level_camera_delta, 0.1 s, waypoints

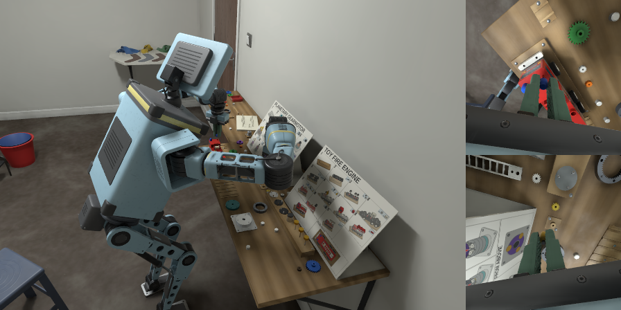R 203 754 1163, 0 100 0, -71 0 -71, 9. L -54 747 1453, 0 100 0, 85 0 -52, 12. Base. Camera 871, 2 51 86, 100 -4 0

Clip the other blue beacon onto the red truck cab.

R500500500500500500491 L500507500499500500488 B500500500
